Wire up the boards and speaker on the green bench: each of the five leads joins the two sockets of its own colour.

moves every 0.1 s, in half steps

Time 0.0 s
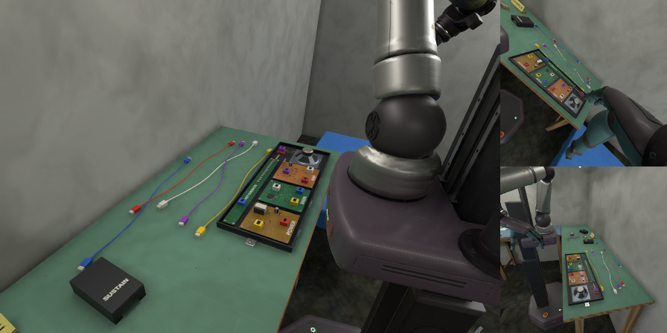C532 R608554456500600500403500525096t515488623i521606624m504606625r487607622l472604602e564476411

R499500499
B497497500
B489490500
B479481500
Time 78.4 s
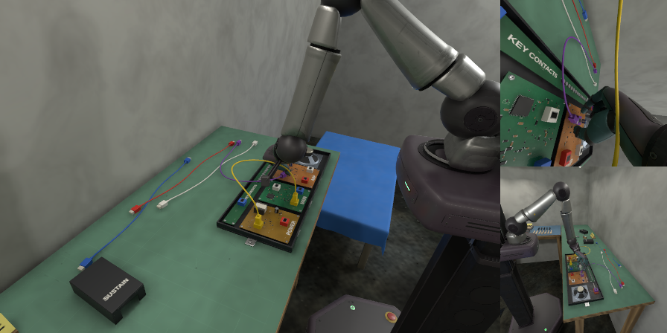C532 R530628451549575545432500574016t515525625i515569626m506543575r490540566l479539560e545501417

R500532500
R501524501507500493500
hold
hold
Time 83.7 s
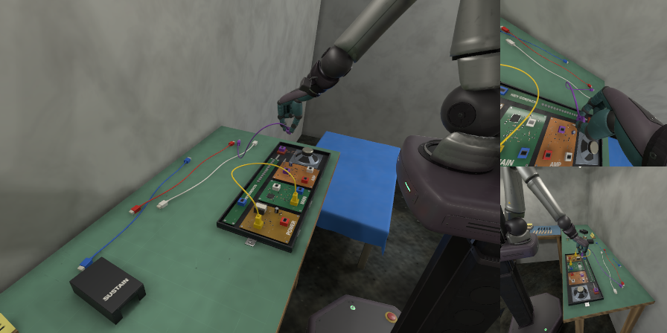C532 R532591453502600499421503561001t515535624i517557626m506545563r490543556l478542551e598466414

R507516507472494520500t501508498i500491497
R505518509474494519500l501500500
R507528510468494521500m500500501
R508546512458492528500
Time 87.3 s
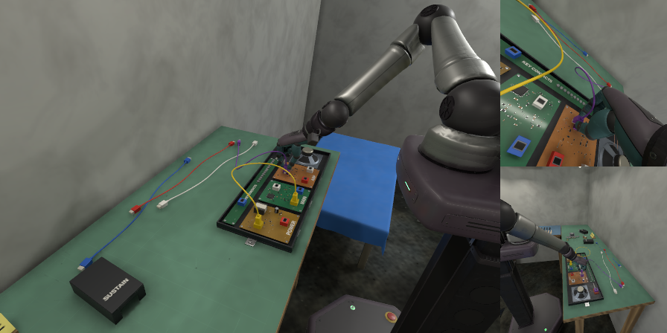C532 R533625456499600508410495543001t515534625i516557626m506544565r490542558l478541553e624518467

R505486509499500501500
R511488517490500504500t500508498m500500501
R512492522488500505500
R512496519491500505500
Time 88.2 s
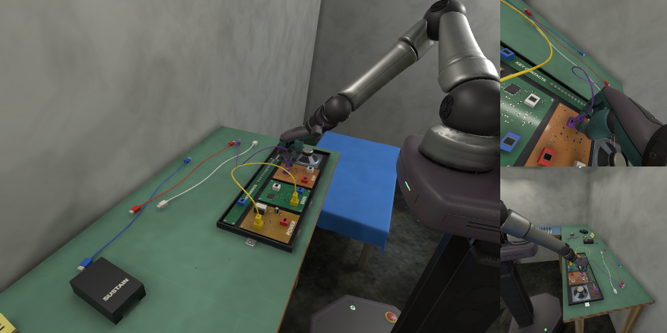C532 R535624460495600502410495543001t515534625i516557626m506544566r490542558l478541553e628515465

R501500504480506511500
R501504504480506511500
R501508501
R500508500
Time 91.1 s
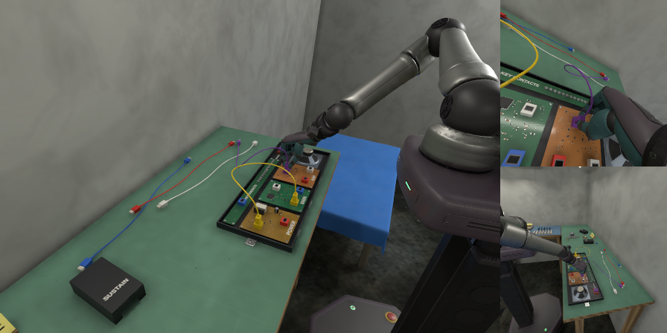C532 R535627459487599494419493559000t513537624i516557626m507545563r490543556l479542551e634526467

R499514499499486496500
hold
hold
hold
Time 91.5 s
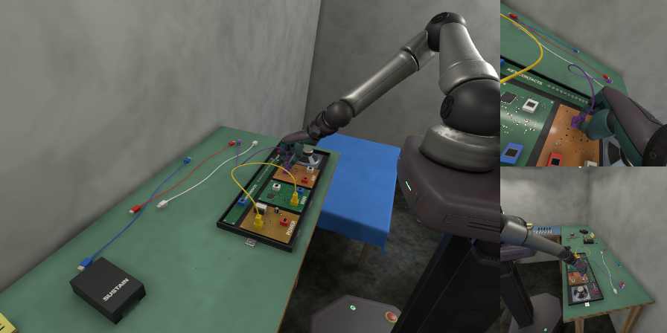C532 R535627460489599493416494554000t513537624i516557626m507545563r490543556l479542551e632522467

hold
R500516497
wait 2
R499512496
R499504496
R499500496
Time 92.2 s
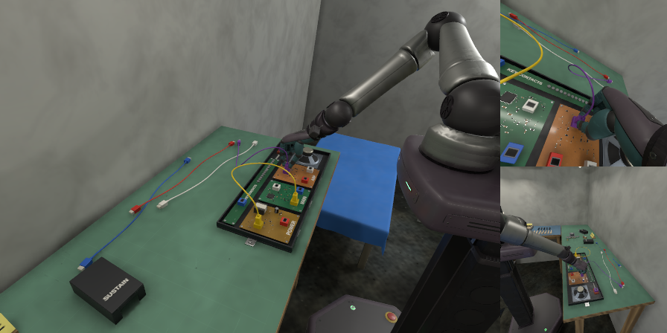C532 R535627460489599493416495554000t513537624i516556626m507545563r490543556l479542551e632522467

R499494496
hold
hold
hold
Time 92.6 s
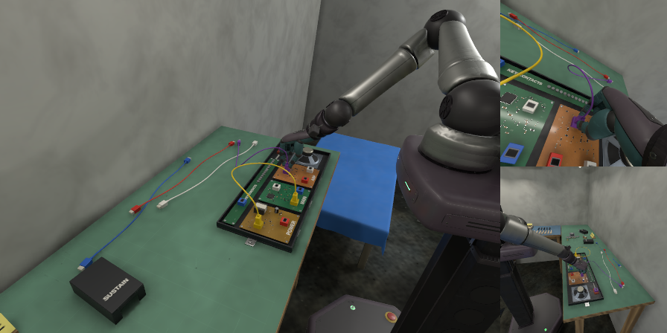C532 R535627460490599493416495554000t513537624i516556626m507545563r490543556l479542551e632521467

hold
R500498497
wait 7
Ri507465480
Rt503518494i503482493
Rt500499500i500501500
Rt500498500i500502500
Rt501496500i500504500
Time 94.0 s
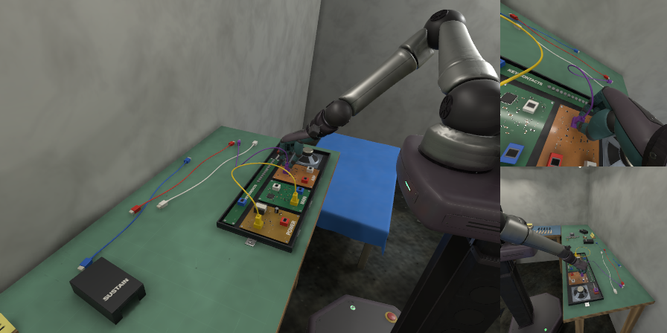C532 R535627459490599493416495554002t512534624i516559626m507545563r490543556l479542551e632521467

Rt501490499i499511499m500499503r500499502l500499501
Rt502490500m500500504r500498504l501497503
Rt501494500i499507499m500497505r500497504l500498505
Rt501498500i499501500m500499507r500499505l500499503
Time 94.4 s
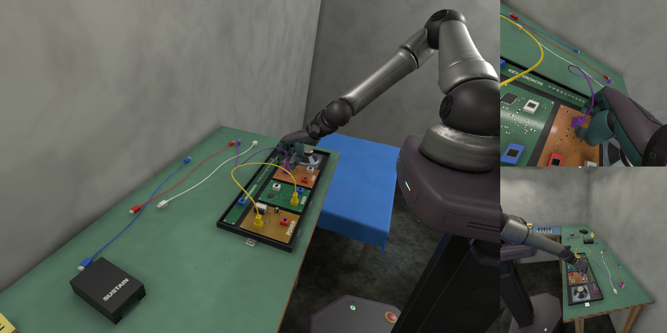C532 R535627459490599493416495554016t514525624i515569625m507544567r490541560l479539554e632521467

Rt501500500m500501504r500499504l500500502
Ri500499500m500501504r500500504l500500502
R501496499
R503494500r500500502l500500502
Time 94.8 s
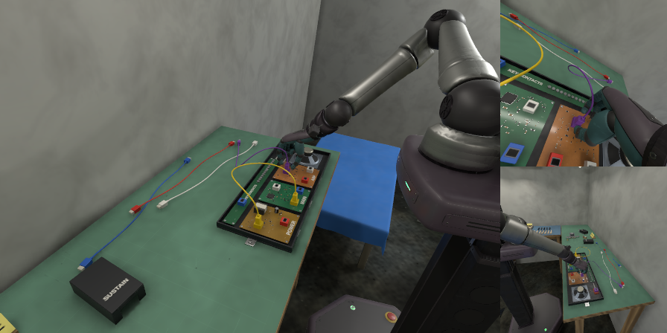C532 R535627459490599493416495554016t515525624i515568625m507543572r490540565l478539557e632521467

R505482509m500500502
R511468517l501500502
R519446518
R529428508
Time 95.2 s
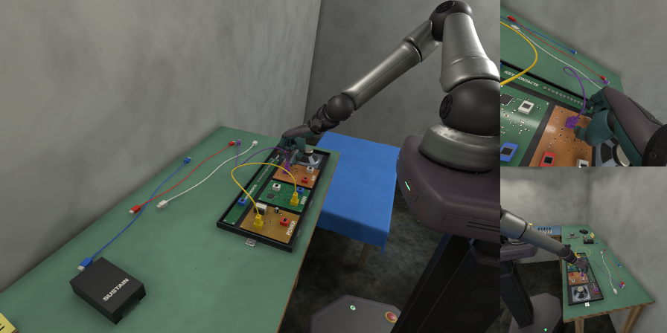C532 R537622462490599493416495554016t515525624i515568625m507543574r490540566l479539559e632514464

R535414497e518394434
R536410492e516388423
R527428491
R516458494
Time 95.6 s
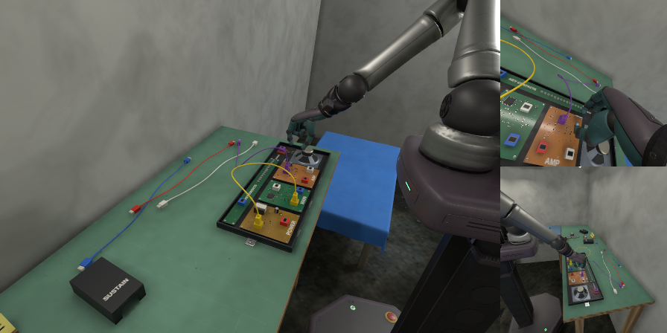C532 R543607462490599493416495554016t515525624i515568625m507543574r491540566l479539560e635495452

hold
hold
hold
hold
R499498501
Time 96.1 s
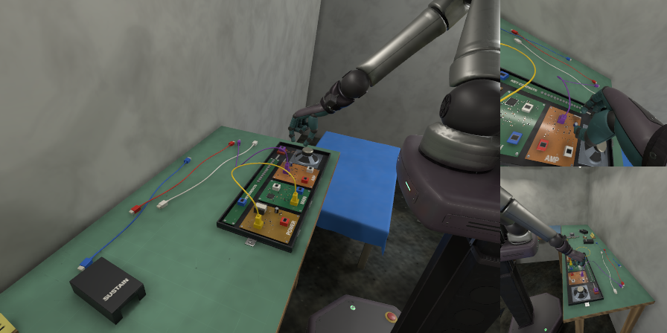C532 R543605461490599493416495554016t515525624i515568625m507543574r491540566l479539560e635493450

R490496509501498499500
R475496523503496497500
R453494546503492494500
R432490568506488492500
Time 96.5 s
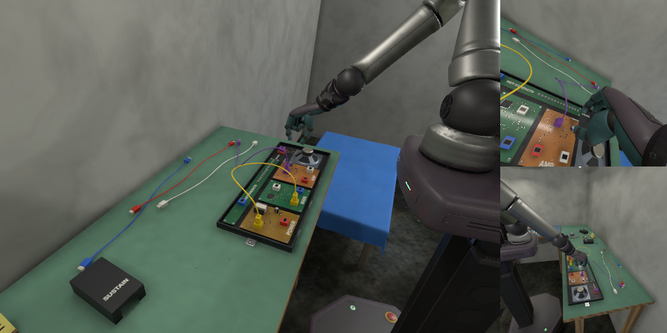C532 R540605465491599493415496552016t515525624i515568625m507543574r491540566l479539560e628490449

R416486586507486490500
R406482592510484491500
R403484595515480489500
R403492595520476489500
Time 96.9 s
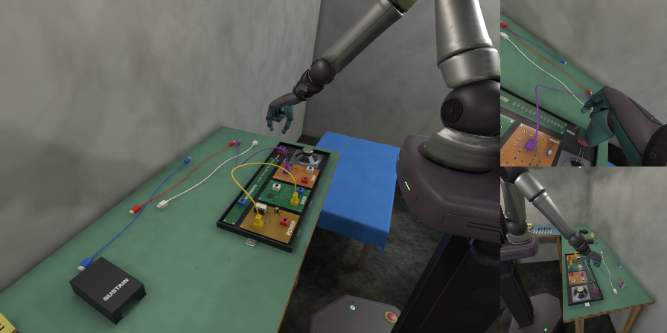C532 R524603481498600498410499543016t515525624i515568625m507543574r491540566l479539560e599483443

R403512595529470490500
R404530594537464490500
R406542592543460490500
R409548590547458492500
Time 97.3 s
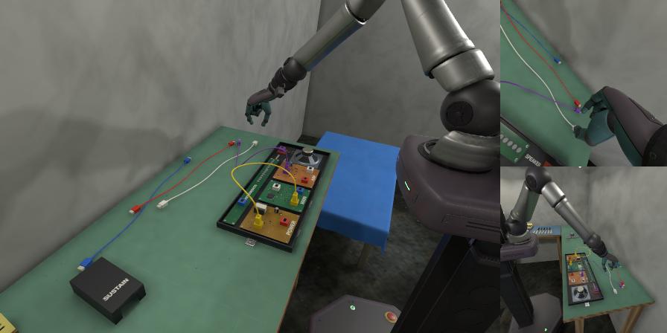C532 R507607498503599517403498524016t515525624i515568625m507543574r491540566l479539560e581493446

R416558580544460492500
R431566569538464494500
R453574549527476497500
R475578529517486498500
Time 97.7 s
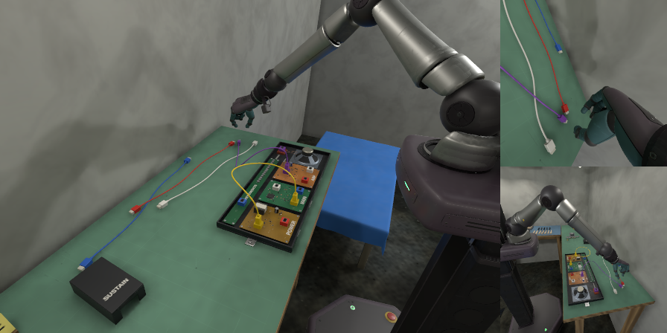C532 R494617512501592539400500502016t515525624i515568625m507543574r491540566l479539560e573509454

R491570511
R500552503
R501530499
hold
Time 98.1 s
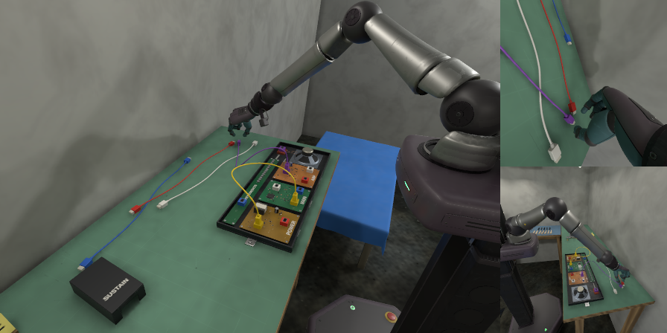C532 R493627514500591542400501499016t515525624i515568625m507543574r491540566l479539560e573518458

hold
hold
hold
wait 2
R500504489511502500500
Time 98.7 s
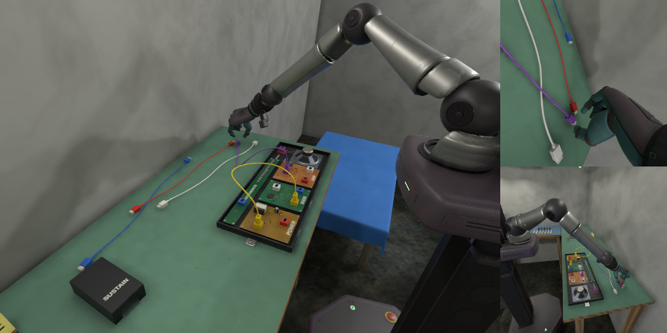C532 R493628514500591542400500500016t515525624i515568625m507543574r491540566l479539560e573519458

R499510479523504501500
R499518463540506499500
R498522453551508499500
R496528452551506499500e488540508
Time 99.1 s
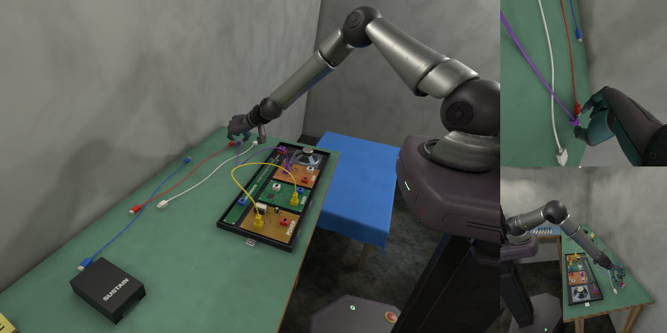C532 R492631509503578562400501503016t515525624i515568625m507543574r491540566l479539560e574520460

R497530462541506500500
R499528479525504501500
R500524494
R502514509
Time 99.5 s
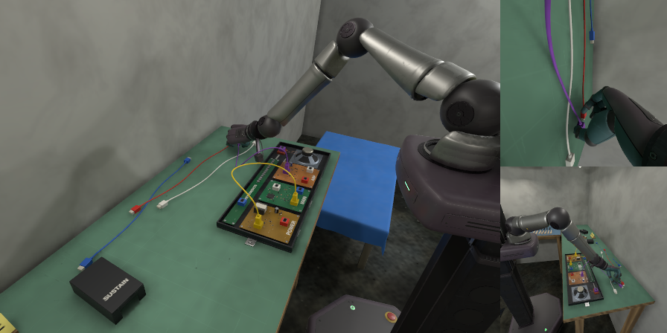C532 R492636506504569573400500505016t515525624i515568625m507543574r491540566l479539560e571527460

R503506519
R505500526
R503498527
R502498526
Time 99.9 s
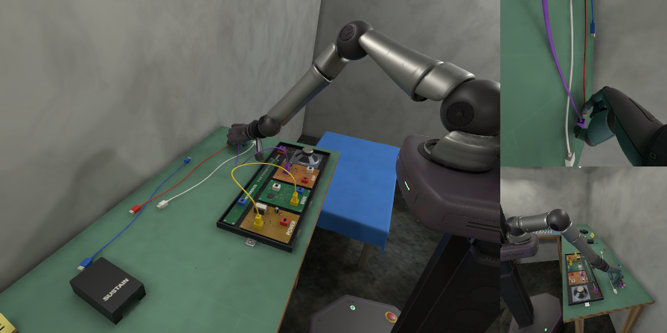C532 R492636510504568573400500505016t515525624i515568625m507543574r491540566l479539560e572529461

R502498520
hold
hold
hold
hold
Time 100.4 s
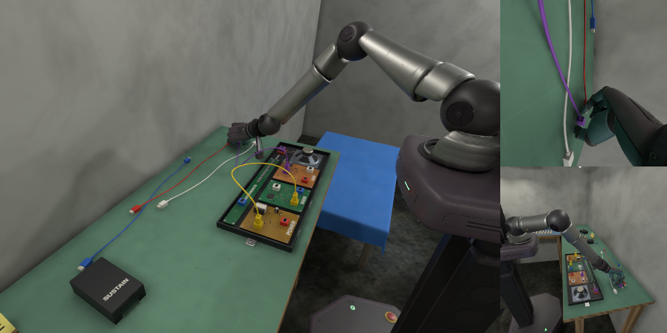C532 R492636512504568573400500505016t515525624i515568625m507543574r491540566l479539560e572529461

Rt500504500i500496500
hold
Ri500496500
Rt500503500i500496500
